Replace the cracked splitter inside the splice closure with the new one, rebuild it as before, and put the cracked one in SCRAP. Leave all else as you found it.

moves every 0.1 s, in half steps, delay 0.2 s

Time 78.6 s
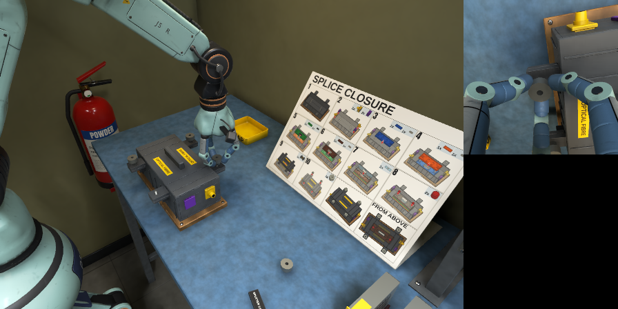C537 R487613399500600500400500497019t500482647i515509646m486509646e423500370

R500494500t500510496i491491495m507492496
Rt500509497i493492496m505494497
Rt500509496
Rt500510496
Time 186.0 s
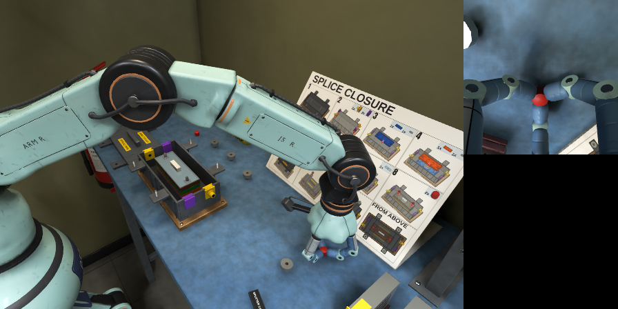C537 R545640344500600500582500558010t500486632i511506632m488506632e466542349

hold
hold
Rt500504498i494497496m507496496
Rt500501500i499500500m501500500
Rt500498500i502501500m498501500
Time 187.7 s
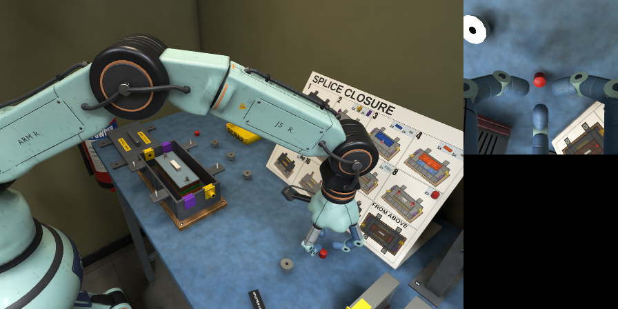C537 R544629345500600500582500558027t500478633i519511633m481511632e463536350

R480440513
R486462508
R495482504
hold
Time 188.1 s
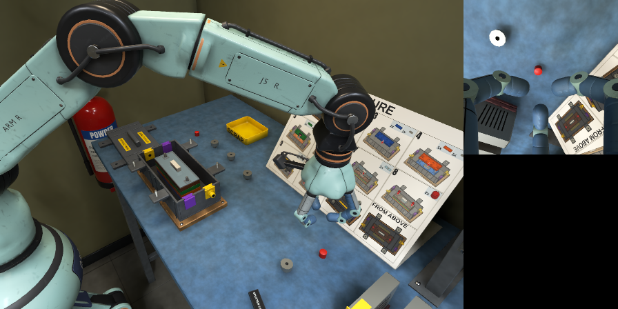C537 R540612348500600500582500558027t500478633i518511633m481511632e456525352

hold
hold
Rt500498502i502501502m498501502
Rt500486511i513508511m487508511
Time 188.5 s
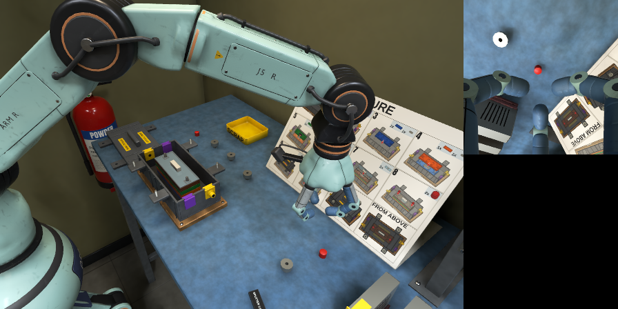C537 R539610349500600500582500558027t500478633i518511633m481511632e455524352

Rt500464516i532518516m468519516
Rt500450511i544526511m456526511
Rt500462503i538522502m462522503
Rt500475497
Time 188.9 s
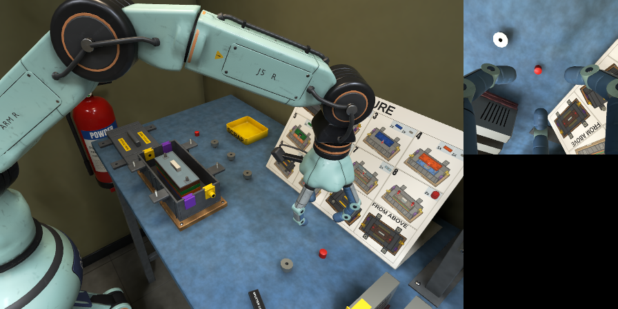C537 R539610349500600500582500558078t500452648i540523648m460523647e455524352

Rm491505498
hold
hold
R481500512t500513501i490494500m510494500
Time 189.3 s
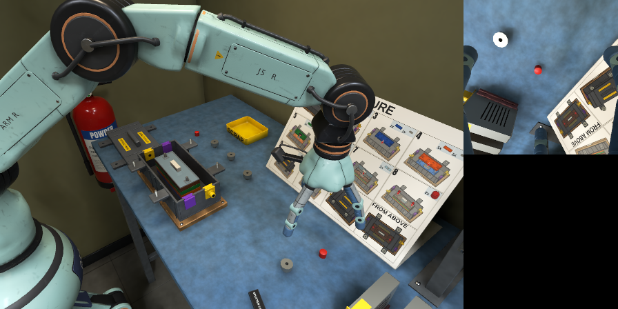C537 R539610349500600500582500558142t500418647i570541647m430541647e455524352

R458500528t500514500
R433498545t500511499i491495499m508495499
R417500556t500506499i491495499m508495499
R408500562t500505500i490494500m509495500
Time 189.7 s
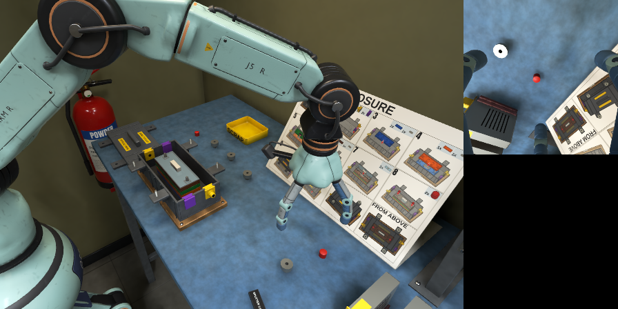C537 R533610353500600500582500558124t500430647i561535647m439535647e452520353

R403500566t500505500i490494500m510495500
R404498565t500506500i496497500m510494500
R402500565t500507500i496497500m503498500
R404500565t500508500i496498500m504498500
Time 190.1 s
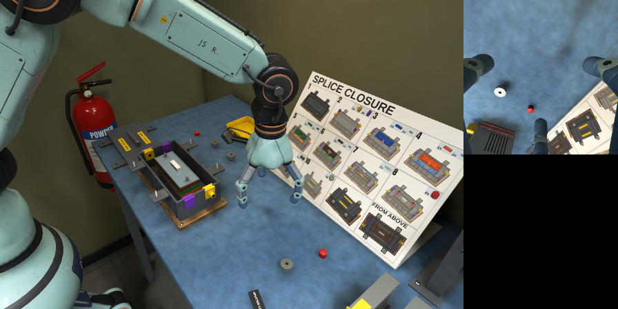C537 R512610367501600499582500558103t500437647i550529647m450529647e438508359

R404500565t500499500i498499500m501499500
R402500565t500501500i492496500m509495499
R403500566t500502500i499499500m501499500
R406500566t500505500
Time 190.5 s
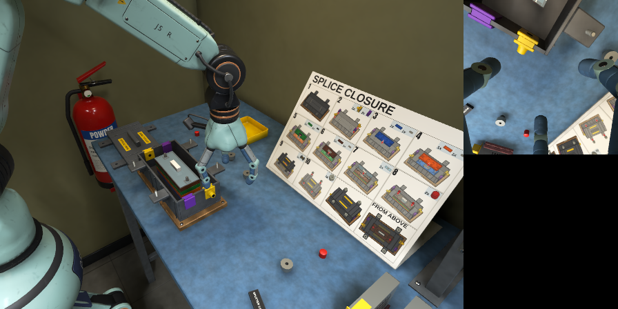C537 R491610382501600499582500558094t500442647i546527647m454527647e423499363

R411500562t500504500i497498500m502499500
R421500554i501501500m499501500
R433502545i501501500
R455508530
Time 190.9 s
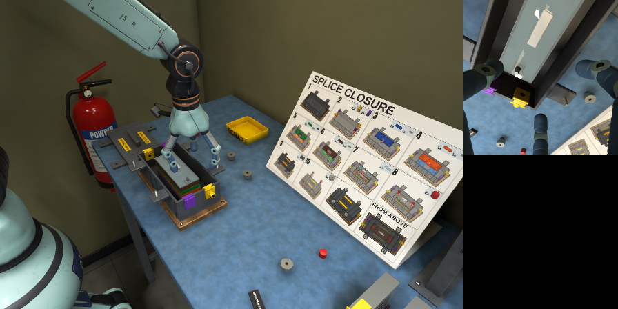C537 R471610396501600499582500558086t500447647i543525647m457525647e411494365

R475512517
R491508506
R499502502
hold
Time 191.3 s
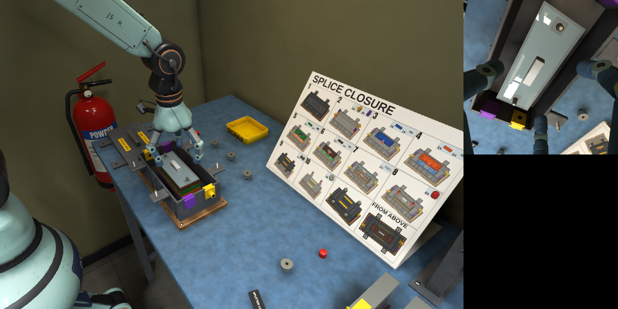C537 R462612402500600500582500558088t500447647i545526647m455526647e407493365

hold
R500526500
R499548502
R501548503
R500540500
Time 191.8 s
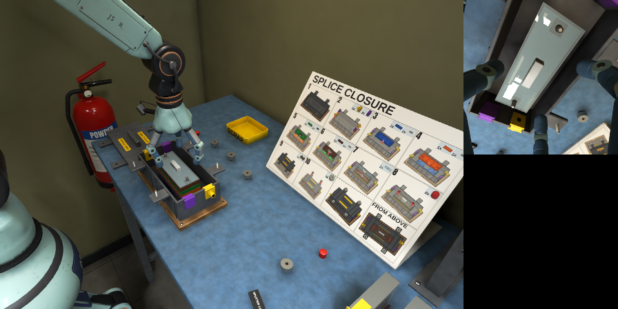C537 R462613402500600500582500558088t500447647i545526647m455526647e409493366

R500522500
R500506500
hold
hold
